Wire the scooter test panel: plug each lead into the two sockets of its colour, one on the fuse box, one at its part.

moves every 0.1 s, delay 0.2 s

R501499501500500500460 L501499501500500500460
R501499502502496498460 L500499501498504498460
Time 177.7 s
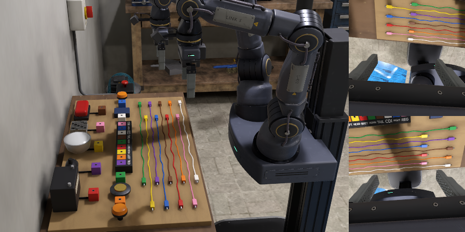C529 R488654630500600500491500600110e558594665 L509637542500600500491500600110e586596543

R500500504505489496460 L500499501495511495460
R499500508508484494500 L497500501493516492500
R498500513509484493460 L495500502493517491500
R497502517509484493460 L494502503493516492460
R496505520508484493460 L493506503493516492460
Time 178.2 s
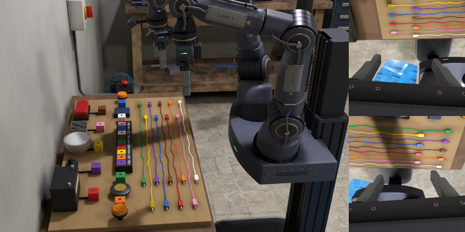C529 R487654633507599511471492595074e553596661 L508637543509599491511508599083e579596544

R495510523508483493461 L492513503493516492460
R494515526508483493500 L490520503493517491467
R494520529509484493500 L488527503493517491500
R494523530509484493500 L488531503493517492500
R493528531509483493500 L487536503493517492500
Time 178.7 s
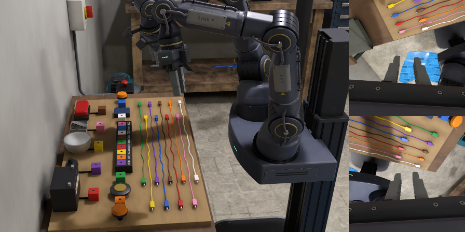C529 R484659643513595527445485582021e548598660 L503644544519595476539515591021e570597545

R493530531508483493500 L487539503493516492500
R493532531508484494500 L487543503493516492500
R493535532509484494500 L487546503493517492500
R493535531509484493500 L488545503493517492500
R494535529508483493500 L488546503493516492500
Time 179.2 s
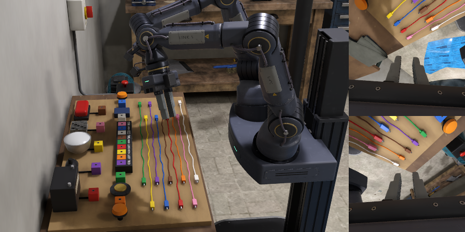C529 R479677661514587548419482556021e541601659 L495668545523587456569518570021e555601549

R494535527508483493500e487509492 L489547503493516492500
R495534524508483494500 L490545503493517493500
R495531521508484494500 L491541502493517493500
R496529518508484494500 L493539502493517492500
R497527515509483493500 L495536501493517491500
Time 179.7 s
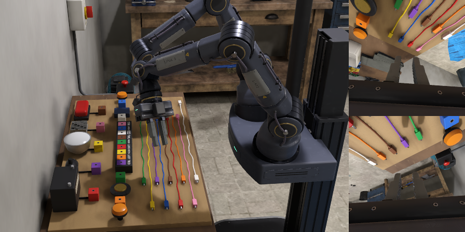C529 R476694674508578562405486530021e535605656 L489690546519578440587514546021e543607553

R499523510509483493500 L496530501494516492500
R500519505508483493500 L498525501494516492500
R500515502507484494500 L500519501494516493500
R500509500505489496500 L501512501495512495500
R501503500503495498500
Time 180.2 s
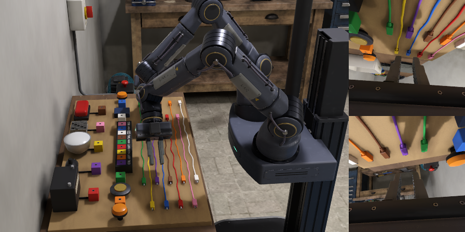C529 R474708680496566575400498496021e529611649 L486707547509566426599502514021e530615560

L501500500
L501499500500500500500
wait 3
R502499501 L502499500
hold
hold
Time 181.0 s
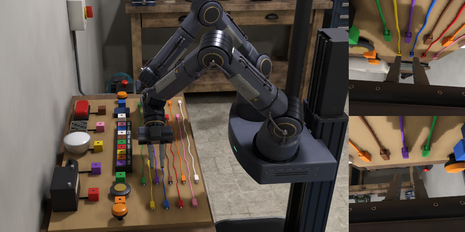C529 R475709680494564576400500491021e529612648 L487709547507564424600500509021e530616561

hold
R500511499 L500511500
R500522499 L499522500
R500525499 L499525499
R501520499 L500519500
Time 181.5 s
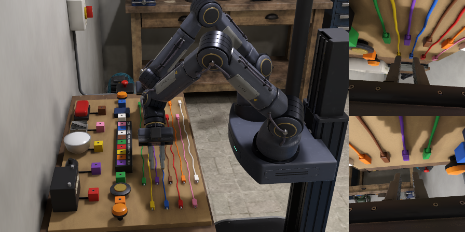C529 R475713680494564576400500491021e526614646 L486713547507564424600500509021e527618562

R501512500 L501512500
R501506500 L501506501
R501502500 L501502500
hold
hold
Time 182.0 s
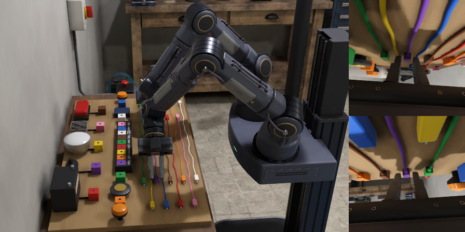C529 R474719679493564576400500491021e523618644 L486719546507564424600500509021e524622563

R501499501500500500479 L501499501500501500479
hold
hold
R501500500 L501500500
hold
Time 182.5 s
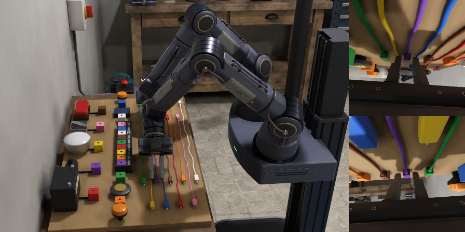C529 R474719679494564576400500491016e523618644 L486719546507564424600500509013e524622563

hold
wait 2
R501485499497501501500 L501485501503498502500
R502470498493503503500 L501470502507497503500
R503459495488505504500 L502458503511495506500
R504457491484506505500 L503457502514494508500e536474474
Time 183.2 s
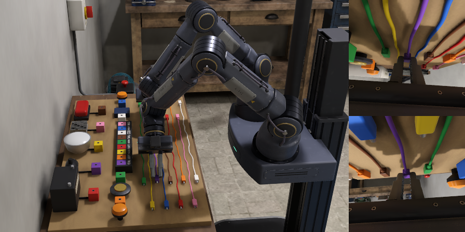C529 R474716679494566575400499492012e524617645 L486716547507566426599501510012e525620562

R504456481482507506500 L502456503516493509500
R505459471482507506500 L503459503517493508500
R505465461483507505500 L502464505516493508500
R505469454483507505500 L500468506516493508500
R504474449484507505500 L497474506515493508500
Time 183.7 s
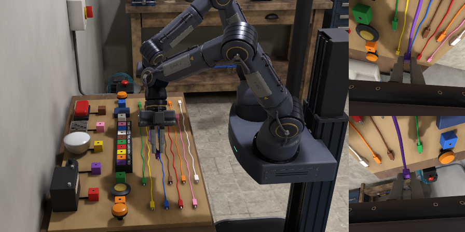C529 R476693667493586550401488507012e542600664 L487692549503586449596512525012e548605548

R502478445484506505500 L493478506515493508500
R499484443485506505500e503499490 L488484506514494507500
R497488441485506504500e499501486 L484488507513494507500
R495493441485506504500e496504484 L481492506513494507500
R494496442486505504500 L479495506513495507500
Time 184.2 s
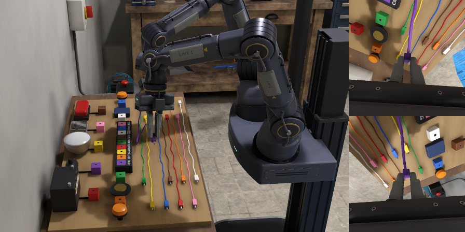C529 R477683641490595528404484521012e545599664 L483683552496596471591515538012e556602544

R493497440486505505500 L476497506513495507500
R491497441486506505500 L474498505513495507500
R489498440485506505500 L471498505514494507500
R487498441484506505500 L469498503514494508500
R486498443483506506500 L466498502514494508500
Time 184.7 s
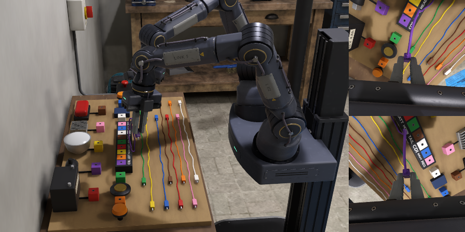C529 R472681606484599502408484537012e541603652 L469681554485599496584515552012e553606541

R485498445482506506500 L465498501515493509500
R484499449482506506500 L465498501516493509500
R484501455482507506500 L466500501517493509500
R484508462482507506500 L468508502517493509500
R486517471482507506500 L472517503516493509500
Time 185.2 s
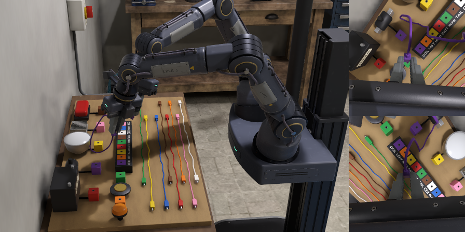C529 R464681578473593475415489551012e536608644 L450680555469593521575510566012e545612536

R488527479481507506500 L476527506516492509500
R490534487482507506500 L481534507516493509500
R494538493487505505500 L489538508512495507500
R498539495492503503500 L495538508508497504500
R500532495 L499531509
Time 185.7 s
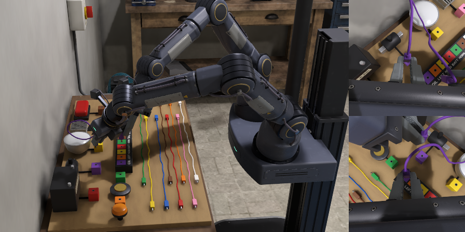C529 R458695566460579453422499563012e531612643 L438695557453579539565501576012e540623527

R501526497499501501500 L501525507
R501513499 L501513504
R502504500500500500500
hold
R501499502
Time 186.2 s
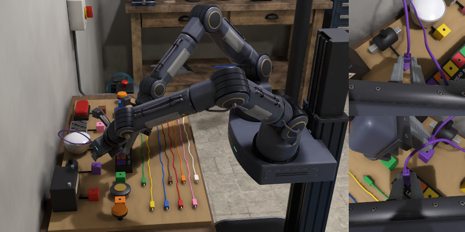C529 R457706564459577451423500564012e527617639 L437706559451577541564500577012e537628524

hold
hold
L501499502
R501499502
hold
hold
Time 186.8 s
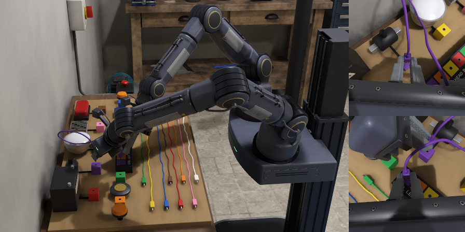C529 R457706564459577451423500564012e527617640 L437706559451577541564500577012e537628524

hold
R500504501 L501503501
R500508501 L501507500
R500510501 L501509500
R501508501 L501508501500500501500
R501509501 L501509502
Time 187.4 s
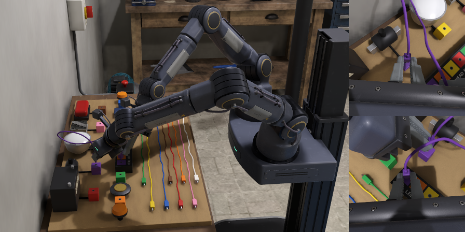C529 R457709565459577451423500564012e526618639 L437708559451577541564500577012e536629524

R500512501 L501511502
R500516501 L501515501
R500520501 L501519501
R500518501 L501517502
R501516501
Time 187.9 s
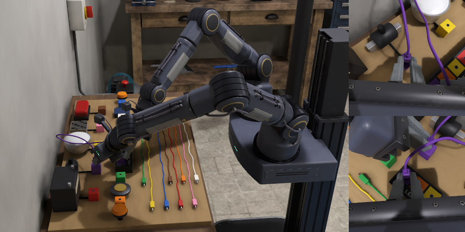C529 R457712565458576450423500564012e524620639 L437712559449575541564501577012e535632522

R501508501 L501507502
R501499501 L501499502
R501498501 L501497502
R501497501
hold
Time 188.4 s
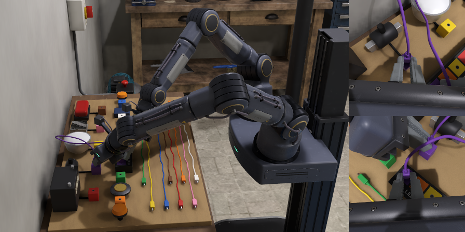C529 R457712565459576451423500564012e525620639 L437712559450576542564500577012e535631523

hold
R501498502499500500510 L502497501500500500510
R501498502499500500506 L502497501500500500506
hold
hold
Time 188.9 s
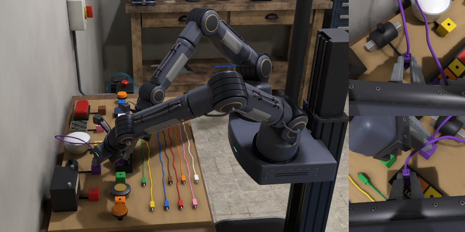C529 R457712565459577451423500564012e525619639 L437712559451577541564500577012e535630524

hold
L500500501
R503493502 L502493499
R506480506501500500500 L506480496
R507470509505498499500 L509471494496502498500
